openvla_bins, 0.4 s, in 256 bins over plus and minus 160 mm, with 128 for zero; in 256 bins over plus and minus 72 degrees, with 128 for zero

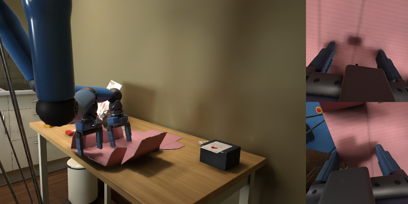R -261 196 960, 0 98 19, 65 -15 75, 81. L -154 191 1116, 15 99 1, -65 11 -76, 93. Base. Camera 390, 3 -99 -16

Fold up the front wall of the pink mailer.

116 138 117 128 128 128 217 128 128 128 128 128 128 255 128 128 128
